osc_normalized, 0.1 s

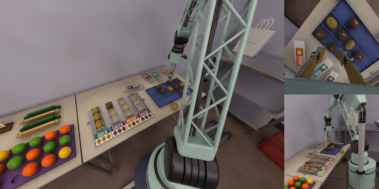R 573 -451 954, 0 0 -100, -58 81 0, 57. Base. Head -30 46. Camera 50 170 1493, 60 -35 -72, -50 -87 0

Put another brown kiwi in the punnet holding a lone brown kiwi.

[0.000, 0.000, -0.046, 0.001, 0.000, -0.007, 0.35, 0.000, 0.000, 0.000, 0.000, 0.000]
